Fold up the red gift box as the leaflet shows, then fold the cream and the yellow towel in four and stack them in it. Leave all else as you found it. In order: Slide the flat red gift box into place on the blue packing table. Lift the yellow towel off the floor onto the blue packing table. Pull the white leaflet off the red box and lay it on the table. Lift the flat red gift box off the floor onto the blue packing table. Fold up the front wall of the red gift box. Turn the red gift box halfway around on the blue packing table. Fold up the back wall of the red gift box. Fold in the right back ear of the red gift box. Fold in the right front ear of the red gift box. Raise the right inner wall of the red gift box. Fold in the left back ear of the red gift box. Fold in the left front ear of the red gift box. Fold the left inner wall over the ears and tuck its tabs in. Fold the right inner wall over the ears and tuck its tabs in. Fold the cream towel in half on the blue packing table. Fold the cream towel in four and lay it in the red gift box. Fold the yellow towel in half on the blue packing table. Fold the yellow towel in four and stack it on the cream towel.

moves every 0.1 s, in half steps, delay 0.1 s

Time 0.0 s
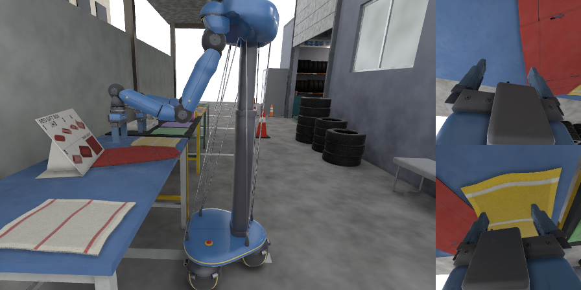C516 R365589656500600500496500600094e444535650 L382573524500600500496500600094e457539534

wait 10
B500501500
B500508500
B500519500
B500532500
L501502490 B500542500
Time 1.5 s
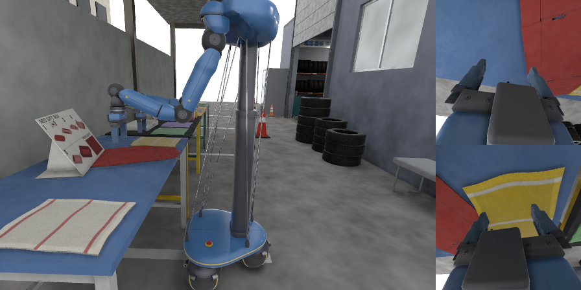C516 R365590652500600499496501600094e445535642 L382572520500600499496501600094e458539526

B500549500
B500553500
B500555500
B500554500
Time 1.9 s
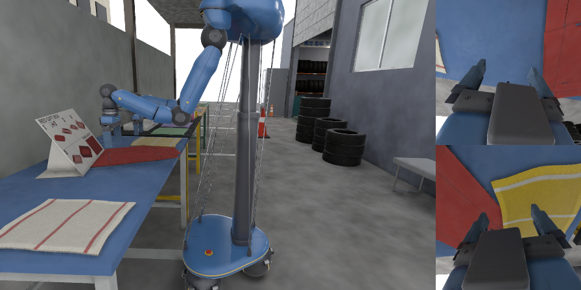C516 R366589628500600500496500600094e446535619 L383573496500600500496500600094e459539503

B500550500
B500544500
B500536500
B500526500
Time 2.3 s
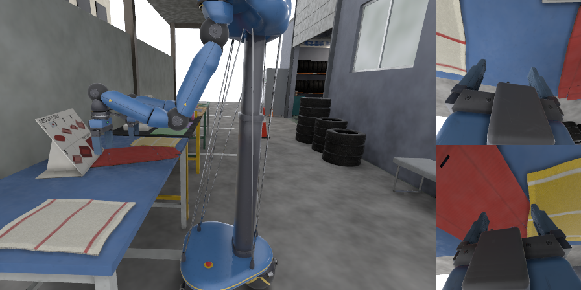C516 R367589607500600500496500600094e446535599 L384573474500600500496500600094e459539483

B500514500
hold
hold
hold
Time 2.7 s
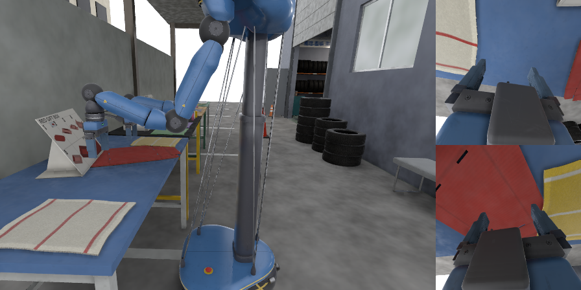C516 R367589601500600500496500600094e447535595 L384573468500600501496499600094e460539479

hold
hold
hold
hold
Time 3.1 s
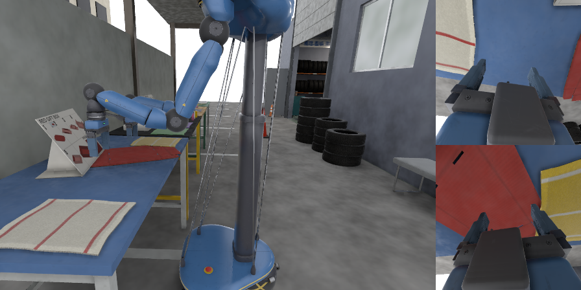C516 R367589603500600500496500600094e447535596 L384573470500600500496500600094e460539480

hold
hold
hold
R503500501500498500460 L496502509500502500460
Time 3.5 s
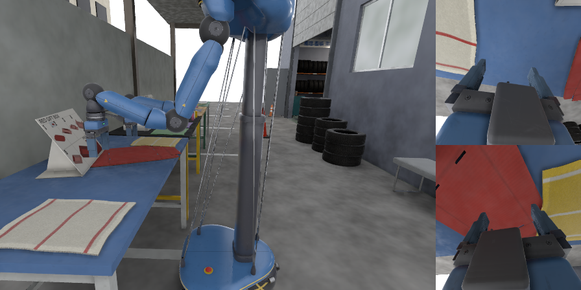C516 R367589602500600500496500600094e447535596 L384573469500600500496500600094e460539479

R508502502500496500460 L494506520501504502460
R512506504500496500460 L490510532500506504460
R514508508500494500500 L487514546500508504500
R516508511500490500460 L481516559502508506500
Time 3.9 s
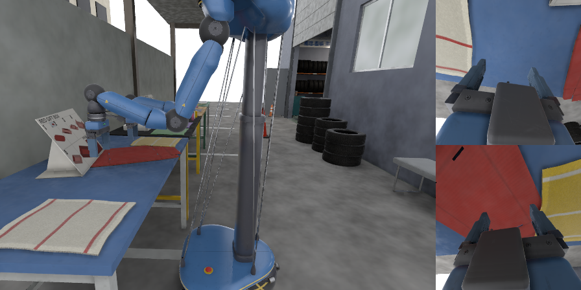C516 R369590603500600500493500600074e449536596 L383575475498600500500500600086e460540482

R519510512500490500460 L477518569503510508460
R521512510500490500460 L475520573503512508460
R521510510500488500460 L477520572500512507460
R521510510500488500460 L477518572500512507460
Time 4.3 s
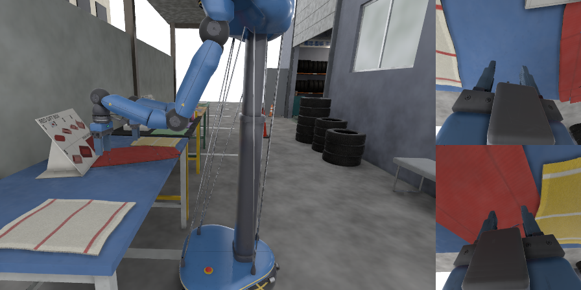C516 R373593605500600500485500599046e453538596 L377579490493600502508499600054e459539487

R521512510500490500461 L477518572503512508460
R519510512500490500500 L477520572503512508500
R521510510500488500500 L477520572503512508460
R521512510500488500500 L477520572503512508466
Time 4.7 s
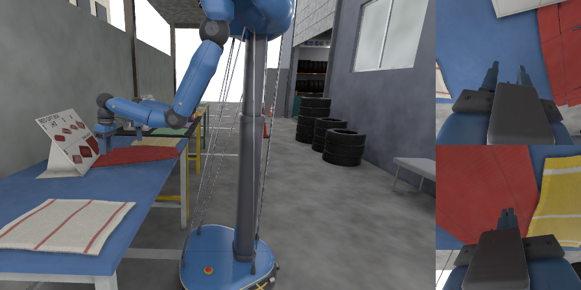C516 R378595607500600500477500597000e457540597 L372584506488599503517499599028e457538492

R522512512500490500500 L477520572503512508500
R522510512500490500500 L477518572502512506500
R521510510500488500500 L477518572502512506500
R521512510500488500500 L477520572501512509500
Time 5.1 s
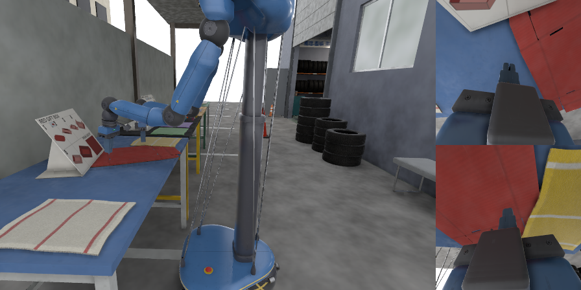C516 R382598610500600500468500595000e462542597 L367588522484599505526499597000e453535497

R519512512500490500500 L477520572501512509500
R519514512500490500500 L477518572503512508500
R520518509500492500500 L478522571503510508500
R514520508500494500500 L478530566502508506500
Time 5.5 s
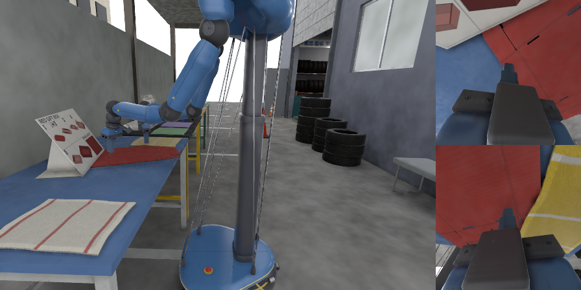C516 R387601612500600499461500592000e466543597 L362593538479597508535500594000e448531504

R511520507500496500500 L480538558500508504500
R508520505 L482544542
R504518502 L487542527
R503512501 L490532518
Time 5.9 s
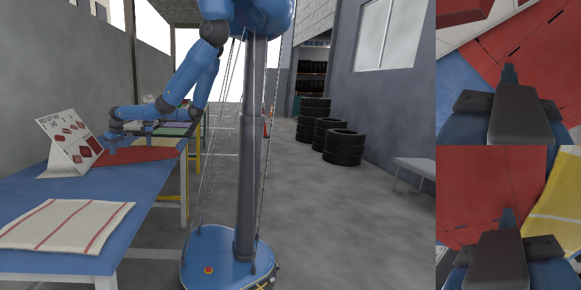C516 R389605614500600499458501591000e467544597 L358602550477597509539501592000e440523511

R503508501 L496522512
R503504501 L499512506
hold
hold
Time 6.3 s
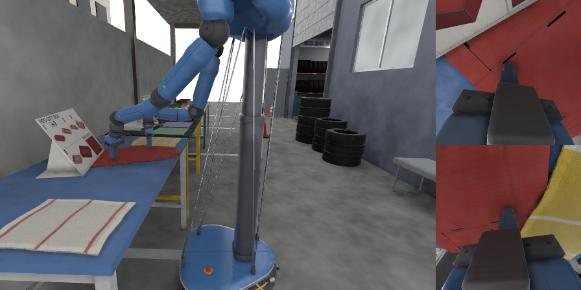C516 R389607614500600499459501591000e467544597 L357606552476597509538501592000e437519513

L500498500
hold
hold
hold
R499498498
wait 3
R500502500
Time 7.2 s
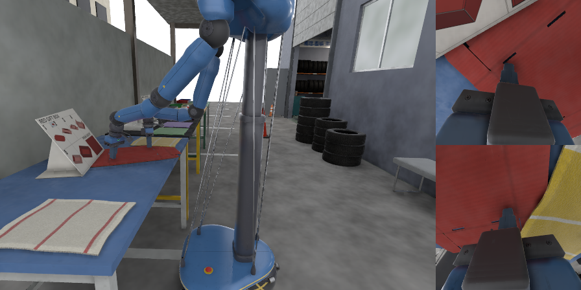C516 R389607614500600499459500591000e467544597 L357606552476597509538501592000e437519513

R500504500 L500502500
R500504500
R500504500
R502504499 L500502500
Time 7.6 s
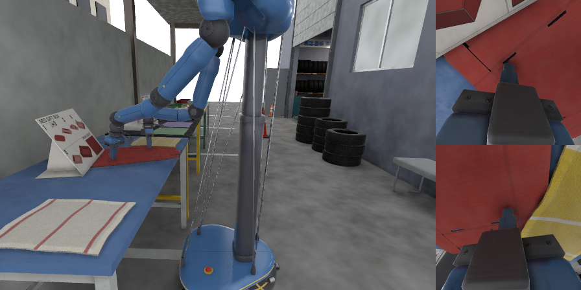C516 R389608614500600499459501591000e467544597 L357606552476597509538501592000e437519514

R502504499
hold
L500500500
R500500500 L500502500
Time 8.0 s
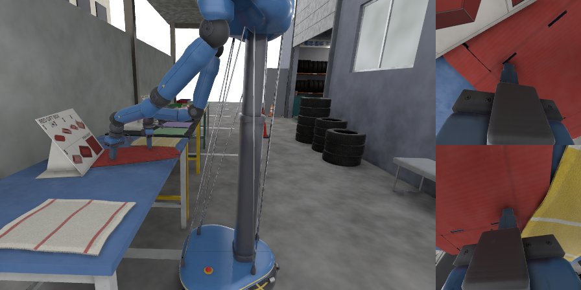C516 R389609613500600499459501591000e467544597 L357607552476597509538501592000e436518514

R500502500 L500502500
L500502500
R500502500
L500502500
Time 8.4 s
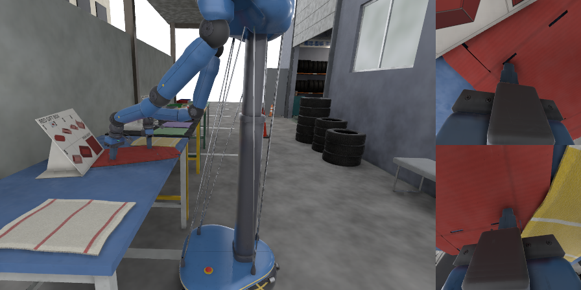C516 R389609613500600499459501591000e467544597 L356607552476597509538501592000e436517514

R500502500
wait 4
R502504499
R502504499502498499500 L501504497
R505504497 L504504495
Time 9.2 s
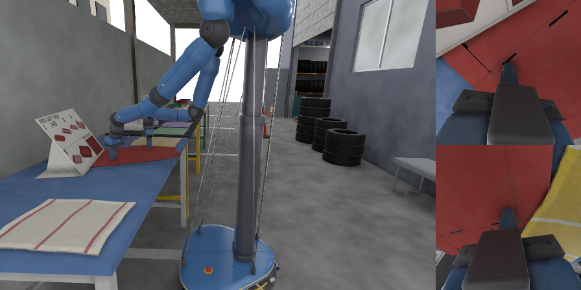C516 R389609613500600500458500591000e467544597 L356607552476597509538501592000e435517514

R507506496 L507506493
R509506492500498500500 L511508491
R512506490 L516508488502500499500
R512506490499498498500 L518508487
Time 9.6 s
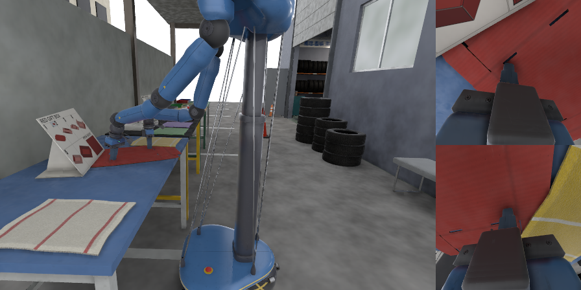C516 R390609612499600500457499590000e469544597 L358608551476596510538500592000e439522512

R511506491499498498500 L516510488
R509506492 L514512489
R509508492500498500500 L516512488
R509506492 L516512488
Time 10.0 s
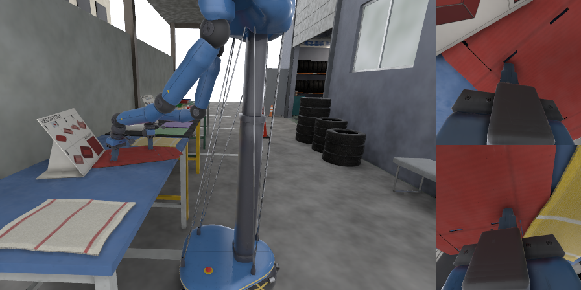C516 R392609611499600500456500590000e470544596 L360608549475596511539499592000e442525510

R508508495501498497500 L514514489
R507508496 L511514491
R504508495500498500500 L509516492
hold
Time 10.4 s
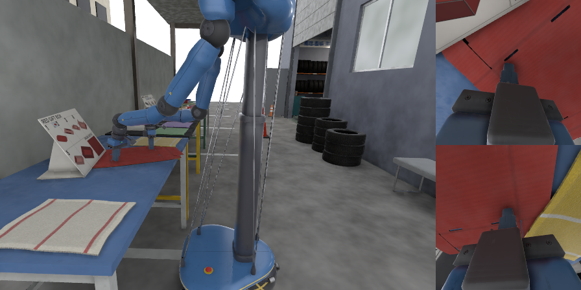C516 R394609610500600500455499589000e472545596 L362608547476596511539499592000e445528508

hold
hold
L501514497
R498508501
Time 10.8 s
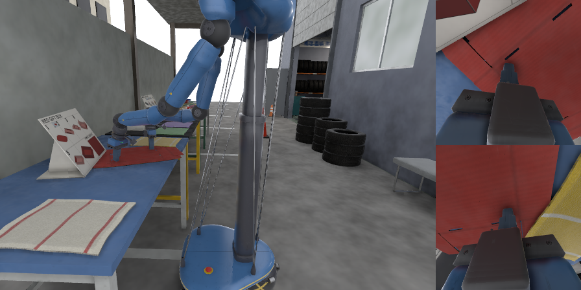C516 R394609609500600500455499589000e472545595 L363608547476596511539499592000e446528508

hold
hold
hold
hold
hold
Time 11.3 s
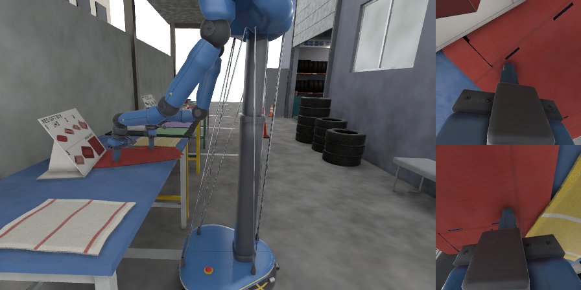C516 R394609609500600500455499589000e472545595 L363608547476597511539500592000e446528508

hold
hold
hold
hold
